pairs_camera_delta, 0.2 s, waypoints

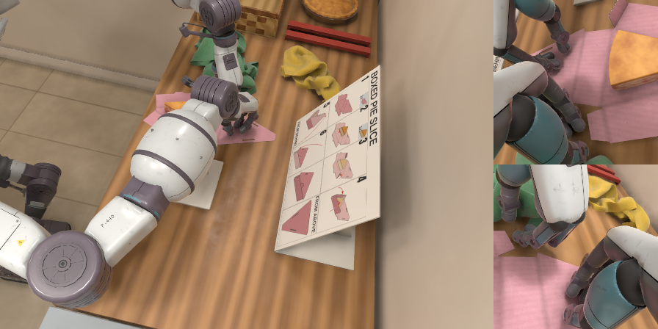R -33 -105 1084, -15 53 83, 73 -51 46, 10, tips 21 42 153, 30 73 154, 6 72 154. L -72 -225 1155, -16 24 96, -43 -89 15, 14, tips 21 -40 153, 30 -74 154, 6 -75 155. Camera 857, 10 -56 -82

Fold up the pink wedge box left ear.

R: position x=-2 y=+7 z=+9 rotation rx=-0.2 ry=-0.4 rz=+0.3 grip=-4 thumb thumb_x=+1 thumb_y=+5 thumb_z=+0 index index_x=+0 index_y=-3 index_z=-1 middle middle_x=+0 middle_y=+0 middle_z=+1 | L: position x=+1 y=+1 z=+1 rotation rx=+0.0 ry=+0.0 rz=+0.0 grip=-12 thumb thumb_x=+1 thumb_y=-11 thumb_z=-3 index index_x=+0 index_y=+7 index_z=-2 middle middle_x=+0 middle_y=+5 middle_z=-2
